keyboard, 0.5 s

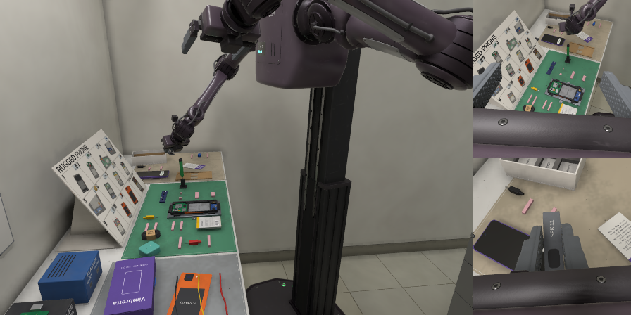R -311 437 1328, -48 62 63, 81 3 58, 20. L -55 6 719, -44 45 78, 89 13 43, 110. Base. Camera 562, 0 34 94, 100 0 0

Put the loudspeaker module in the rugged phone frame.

R> r38 s61 k2 e19 l2 x1 L> s1
